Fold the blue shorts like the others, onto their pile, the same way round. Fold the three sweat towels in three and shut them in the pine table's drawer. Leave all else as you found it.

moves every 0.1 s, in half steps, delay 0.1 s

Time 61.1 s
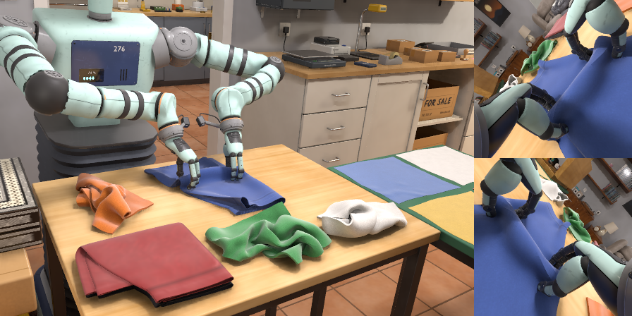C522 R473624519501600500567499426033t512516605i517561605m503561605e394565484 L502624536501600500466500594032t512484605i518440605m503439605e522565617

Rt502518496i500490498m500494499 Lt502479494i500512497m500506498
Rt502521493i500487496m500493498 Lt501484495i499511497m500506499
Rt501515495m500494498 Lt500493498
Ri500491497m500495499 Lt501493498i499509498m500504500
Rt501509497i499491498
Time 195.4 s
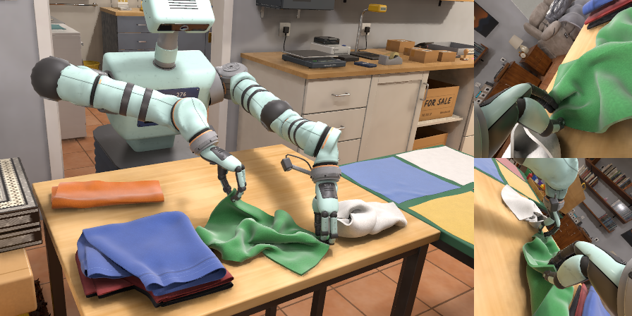C522 R502611476514599490581483444001t515535603i517549605m504547604e404555494 L550624462500600500485500599017t514472602i517444604m504441604e530586556

Lm500503500
Lt500501501m500502500
Lt500501501m500502500
Lt499502501
Lt500499500i500502500m500502500
hold
Lt500494499i500505500m500503500
Lt500492498i500506499m500503499
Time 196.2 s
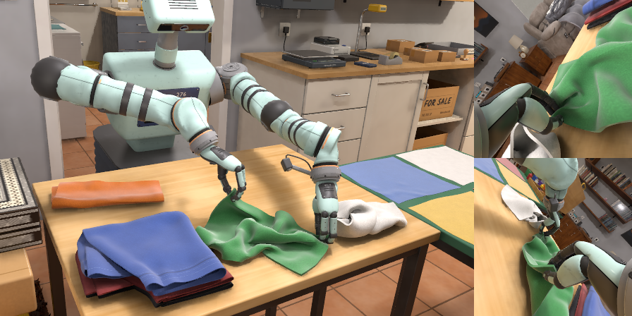C522 R502611476514599490581483444001t515535603i517549605m504547604e404555494 L550624462500600500485500599009t514469602i517448604m504447604e530587556

Lt500492497i500506498m500504499
Lt501492497i500506498m500504499
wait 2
Li499507498m500503499
Lt500492497
Lm500503499
Lt501491497i500507498
hold
Lm500504499
hold
Li500508498
Lt501490497
hold
Li499508497m501504499
R499496502 L498492508t501489496i499509497
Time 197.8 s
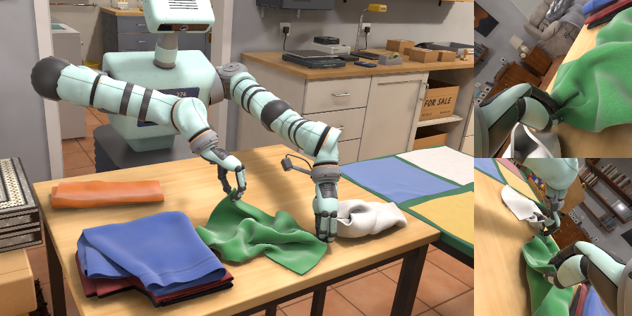C522 R502610476514599490581483444001t515535603i517549605m504547604e404555494 L550624462500600500485500599003t514467603i518451605m503451604e530587556

R499492502 L497482510496500500500
R497486501499502497500 L495468513489498498500m500505498
R496482502498504496500 L494456518487496499500t501488496
R495478501498506496500 L492450521487496499500
R495478501498506496500 L491452520485496498500
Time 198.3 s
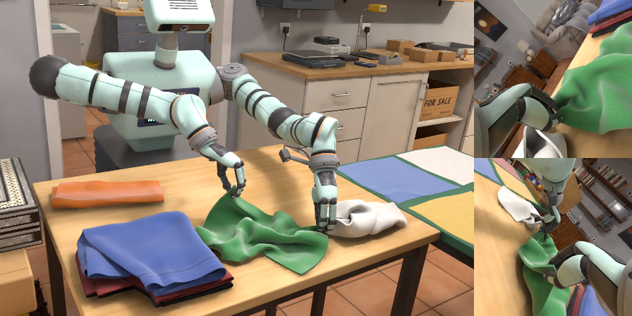C522 R502608475516598489580481443001t515535603i517549605m504547604e403554494 L549617463501600493483508598003t514467603i518451605m504452605e536592560

R493478500497506498500 L491454520488496497500i499510496m500505498
R493474500495506497500 L490456522489496498500t501488495
R493470500496506495500 L489456523491496499500
R492470498496506495500 L485458526492496498500
R490468497496506495500e494488503 L486458529492496498500e505502503
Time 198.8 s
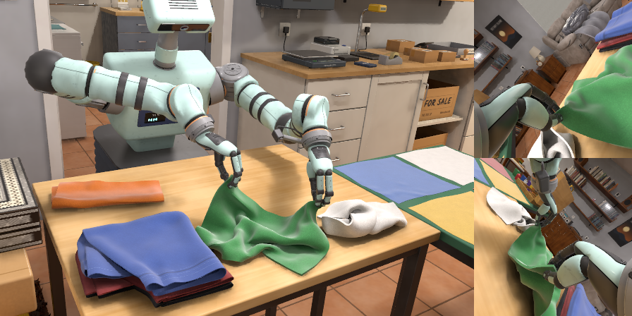C522 R500601475519597485575476439000t514535603i517549605m504547604e400552495 L547605468504598482479519596002t513466603i517450605m503451605e542597565

R489468498494506494500e493486505 L486458529492496498500e513504510
R491466499494506494500 L484460532491496499500
R491466499496506495500i500489496 L484462532493496500500
R492462498496506495500 L483458529494496499500
R489464498496506495500 L483458529492496498500
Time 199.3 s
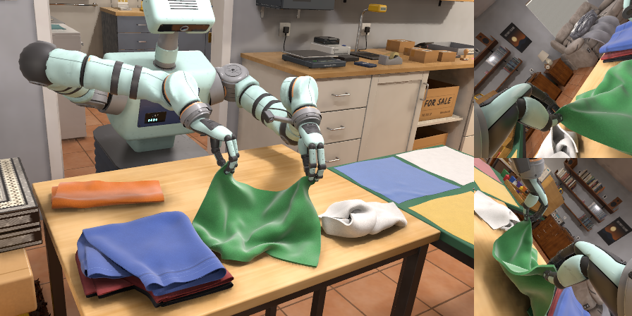C522 R498593473522595479570469436000t514535603i518549605m504547604e397548496 L543595476507596474475527593002t513466603i517450605m503451605e546600569

R491462499494506494500 L485458530492496498500
R493462500494506494500 L486458529492498498500
R494464499496506495500m500499499 L487458527492498498500
R494464499496504495500 L487458527492498498500
R493460500494504494500 L485456526492498498500
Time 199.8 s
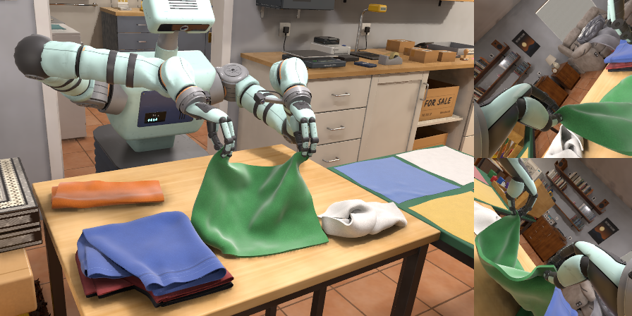C522 R496584472526593474565463434000t514535603i519548605m504547603e395545498 L539584483510594467474535590002t513466603i517450605m503451605e548599571

R493460500494504494500t500511496 L484456528492496498500
R493460500493504496500 L486456529492496498500
R495458501493504496500 L487456527492498498500i500511496
R496460500496504495500m500498500 L486458524492498498500
R496462500496504495500e500486507 L487464522492498498500
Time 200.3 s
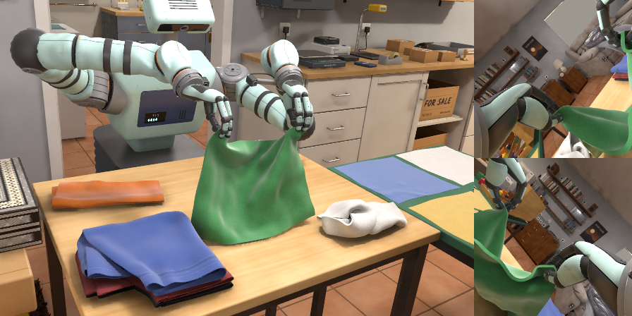C522 R495573471529590468561457434000t514536603i519549605m504547603e392542499 L535573489513591460472542586002t513466603i517450605m503451605e549597571

R495468501496504495500 L491470520494498499500
R496476502497504498500t500511495 L493474517496498500500
R499482502 L494482510
R499490502498500499500 L497490505498500499500
R499496502
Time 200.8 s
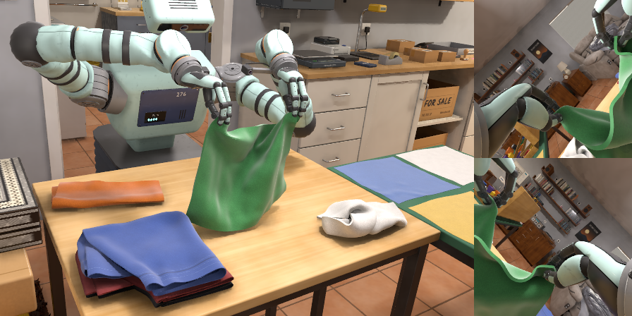C522 R494567471530588465558453433000t514536603i519549605m503547604e392539501 L533567493515589456471546584002t513466603i517450605m503451605e549594570

hold
hold
hold
hold
L500498504
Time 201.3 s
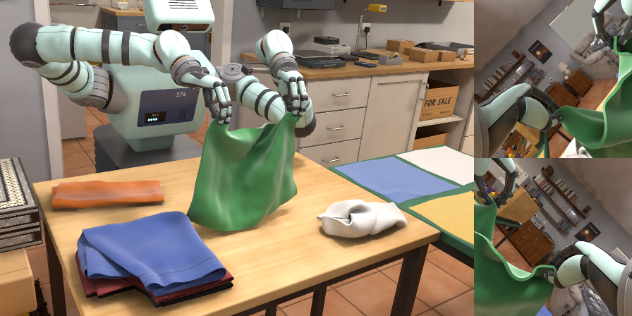C522 R494567471531588464558453433000t514536603i519549605m503547604e391539501 L533567493515588456472547584002t513466603i517450605m503451605e549594570

hold
hold
hold
hold
R498488503 L500488504
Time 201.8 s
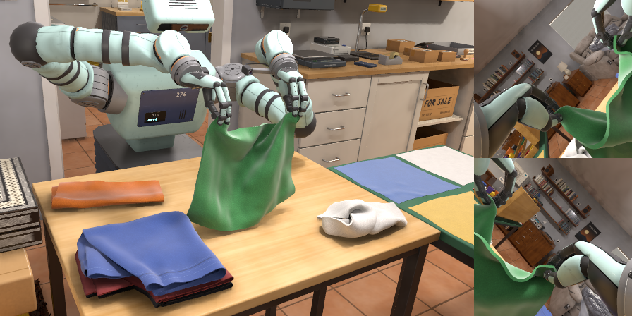C522 R494567471531588464558453433000t514536603i519549605m503547604e391539501 L533567493515588456472547584002t513466603i517450605m503451605e550594571

R497472505e504506493 L498470508498500499500e496476507
R496454507498500499500e505500491 L495454509e493454517
R495442509e505488496 L493442508e490442522
R498440508e510486499 L496438507e489440519
R501450503e511482502 L501450503e489448519
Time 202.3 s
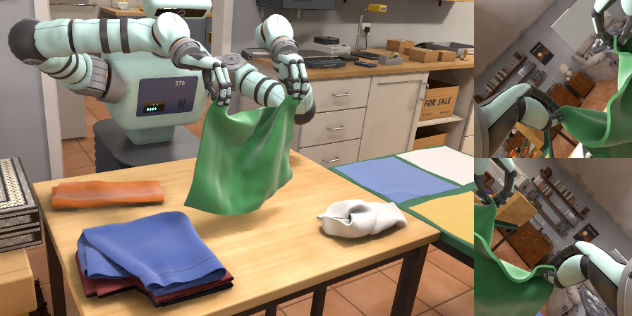C522 R493556472531588464558452434000t514535603i519549605m503547604e391537500 L533556494516588455472548583002t513466603i517450605m503451605e548585573

R501460498e507480504 L502460501500500500500e489454519
R501462498e507482504 L501462498e487456518
R502458501e509482505 L500458500e486454515
R499462502e509486505 L499460502e486458515
R500470500e510492503 L500468500e486462515
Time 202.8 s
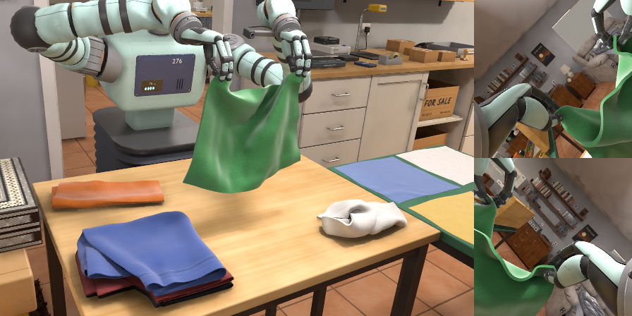C522 R494544472531588464558452434000t514535603i519549605m503547604e392531502 L533544494516588455472548583002t513466603i517450605m503451605e545571578

R501480498500500500500e511500502 L501480498502500501500e486472515
R504496498e513518498 L503496499e490490506
Re509520496
hold
R499494502500500500500
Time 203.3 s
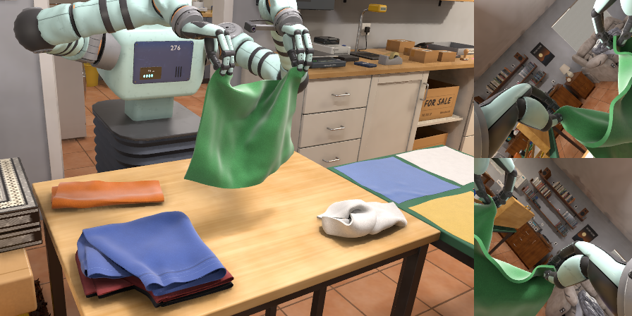C522 R494542471531588464558453433000t514535603i519549605m503547604e394532502 L534542493515588456472547584002t513466603i517450605m503451605e542565581

hold
L497492505
E500503
E500519
E500541
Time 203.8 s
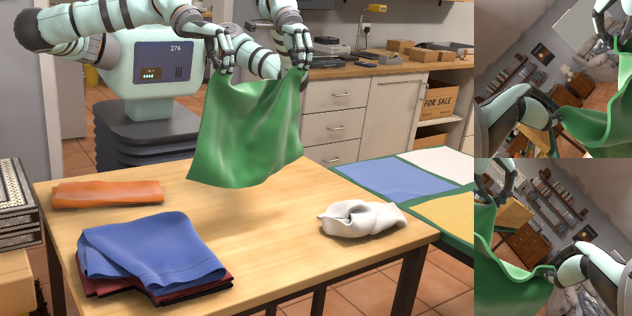C522 R494542471531588465558453433000t514535603i519549605m503547604e394532502 L533542493515588456472547584002t513466603i517450605m503451605e542565581

E500557
E500552
R498494503
hold
hold
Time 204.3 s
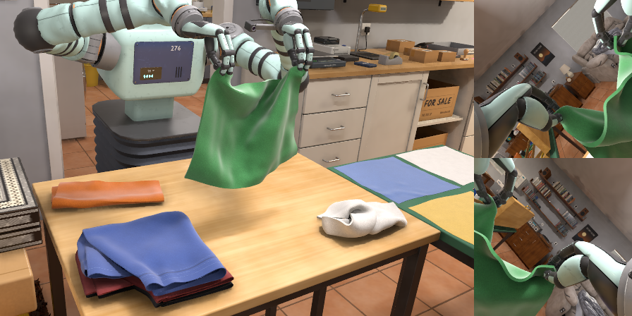C522 R494542471531588465558453433000t514535603i519549605m503547604e394532502 L533542493515588456472547584002t513466603i517450605m503451605e542565580

hold
hold
hold
hold
hold
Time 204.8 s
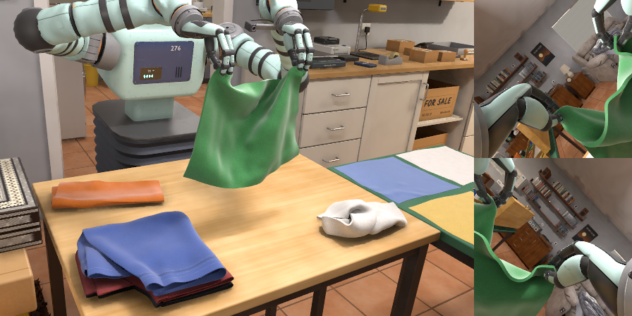C522 R494542471531588465558453433000t514535603i519549605m503547604e394532502 L534542493515588456472547584002t513466603i517450605m503451605e542565580

hold
hold
hold
hold
hold
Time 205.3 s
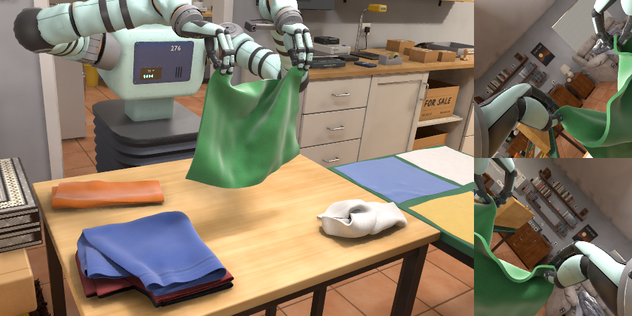C522 R494542471531588465558453433000t514535603i519549605m503547604e394532502 L534542493515588456472547584002t513466603i517450605m503451605e542565580

hold
hold
hold
R500504504 L503504506
R501512503 L508512509
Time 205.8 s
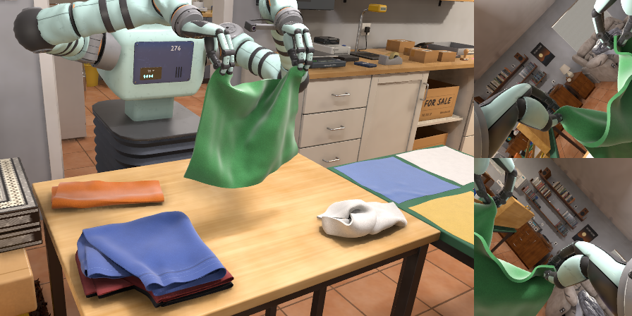C522 R494542471531588465558453433000t514535603i519549605m503547604e394532502 L534542493515588456472547584002t513466603i517450605m503451605e542565580

R502520504 L515520514500498500500
R502526504 L520526514
R502528504 L521530515
R502528504 L520528517
R502528504 L520528517500498500500
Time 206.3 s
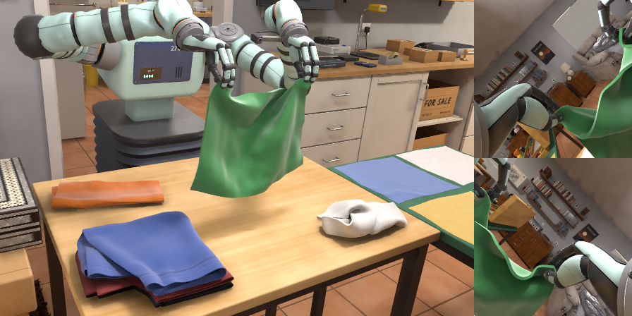C522 R495549471531588465558453433000t514535603i519549605m503547604e394535501 L538549496516588456471547583002t513466603i517450605m503451605e545570585

R502528504 L520528517
R501530503 L519530516500498500500
R501528503 L519528516
R501528503 L521528515
R502528504 L521530515500498500500
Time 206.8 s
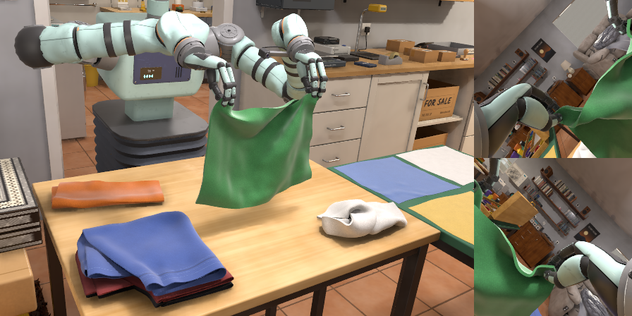C522 R496558471531588465558453433000t514535603i519549605m503547604e394540501 L544558500516588456470547583002t513466603i518450605m503451605e548577592

R502528504 L519528516
R501528503 L519528516
R500526504 L520526514
R501524503 L516522512500498500500
R501516503500502500500 L510516510
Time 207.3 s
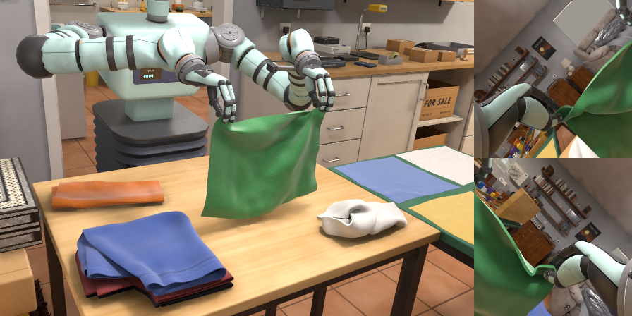C522 R496567472531588465558453433000t514535603i519549605m503547604e394545500 L550567503517588456469547583002t513466603i518450605m503451605e550583599

R499510502 L507512508
R499504502 L503504506
hold
L499496502
R498496503
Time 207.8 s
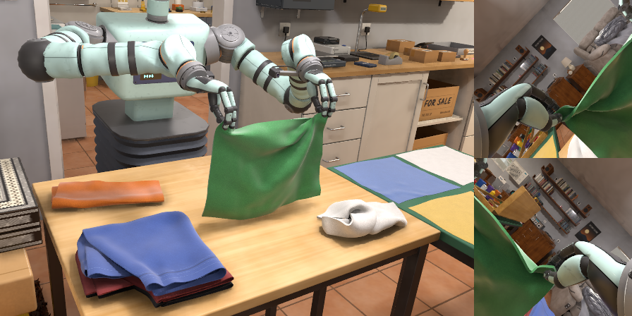C522 R497569471530588464557453433000t514536603i519549605m503547604e395547500 L552569504517588456468547582002t513466603i518450605m503451605e551585601

hold
hold
hold
hold
hold
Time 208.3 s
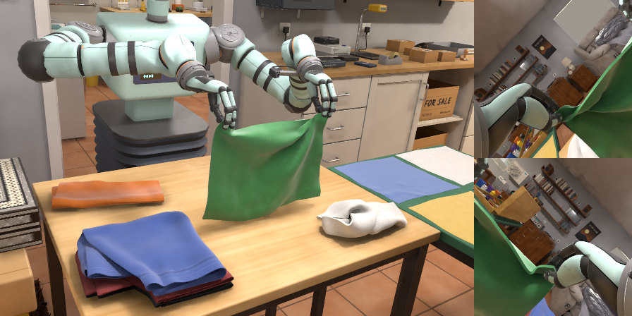C522 R497569472530588464557453433000t514536603i519549605m503547604e395547500 L552569504517588456468547582002t513466603i518450605m503451605e551585601

hold
hold
hold
hold
hold
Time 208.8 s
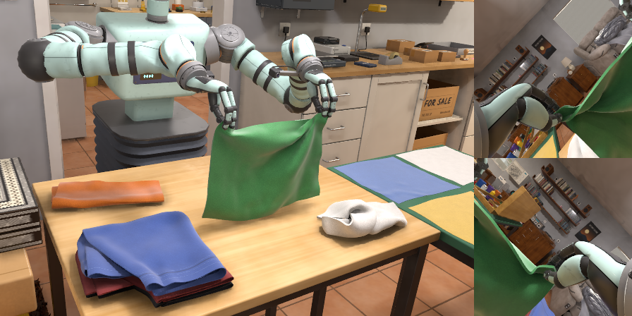C522 R497569472530588464557453433000t514536603i519549605m503547604e395547500 L552569504517588456468547582002t513466603i518450605m503451605e551585601

hold
R501506503 L502506504
R501518503e504506500 L506516506
R501526505502500501500 L507524508502500501500
R499528509503500502500 L505528512
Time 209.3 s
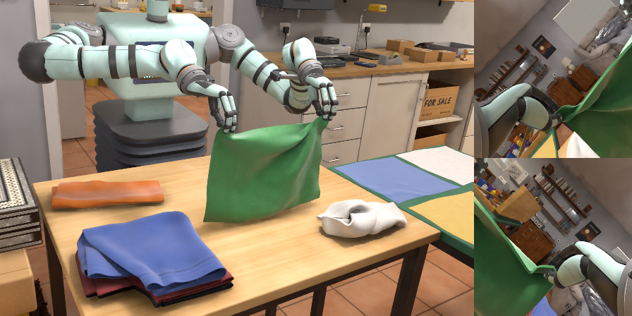C522 R497572472530588464557453433000t514535603i519549605m503547604e395548500 L553572505517588456468547583002t513466603i518450605m503451605e551586603

R494526515 L496526519502500501500
R487522522502500501500 L489522523502500501500
R481520528 L483520529502500501500
R478518534501500503500 L479518532
R481518533 L479520532502500501500
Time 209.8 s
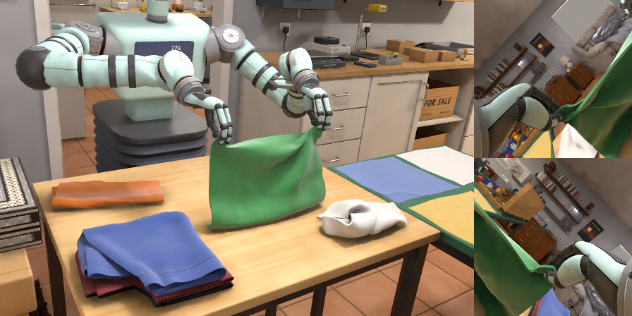C522 R494580477529589466558455432000t514535603i519549605m503547604e393551500 L551580511516589458468545583002t513466603i518450605m503451605e550591608

R483520529502500501500 L483522529503500502500
R484524528503500502500 L484522528
R484524528 L485522526503500499500
R484524528 L485524526503500499500
R485524526502500501500e493510500 L483524525502500501500
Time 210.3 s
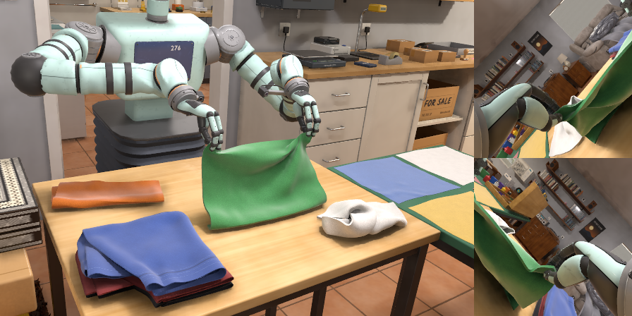C522 R490586485528590467559457431000t514535603i519549605m503547604e390555501 L546586518516590460468543584002t513466603i518450605m503451605e549596615

R485524526 L483524525502500501500
R485524526502500501500 L485524526502500501500
R485524526501500503500 L485524526502500501500
R485524526 L483524525
R484526528502500501500 L482524527502500501500
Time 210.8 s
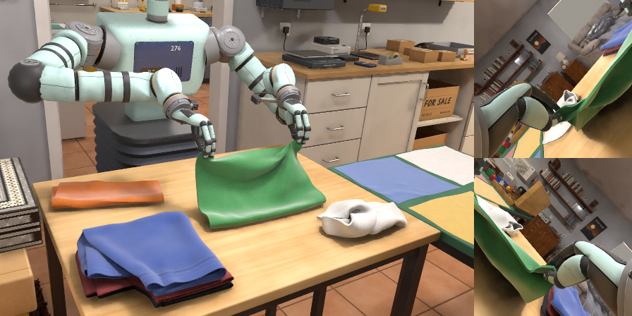C522 R486594491527591468559458431000t514535603i519549605m503547604e388559501 L542594525515591461467542585002t513466603i518450605m503451605e547602622

R484526528 L484524528
R485524526 L485524526
R485524526 L485524526
R485524526 L485526526
R484524528e495514504 L485526526
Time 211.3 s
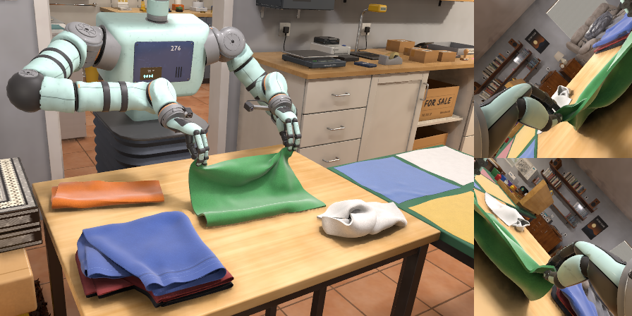C522 R482602498527591469559459431000t514535603i519549605m503547604e386565502 L538602532515591461467541585002t513466603i518450605m503451605e545606630

R483524525 L483524525
R483524525 L482524527
R484524528 L484524528
R484524528 L485522526
R484524528 L485524526
